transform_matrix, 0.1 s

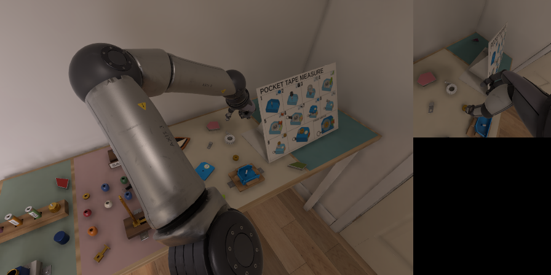R 73 -618 215, 28 -16 -95, -80 -59 -14, 33, tips 13 7 104, 12 71 105, 5 36 62, -8 34 56. Base. Head -79 46. Camera 66 -81 655, 14 -68 -72, -98 -20 0
matrix: 0.538 -0.795 0.281 0.073 -0.790 -0.591 -0.160 -0.618 0.294 -0.136 -0.946 0.215; gripper: 0.033; thumb: 0.013 0.007 0.104; index: 0.012 0.071 0.105; middle: 0.005 0.036 0.062; ring: -0.008 0.034 0.056
base: 0.000 0.000 0.000
head: -1.371 0.798

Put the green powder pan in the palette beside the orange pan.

matrix: 0.361 -0.900 0.243 0.042 -0.880 -0.415 -0.231 -0.616 0.309 -0.130 -0.942 0.210
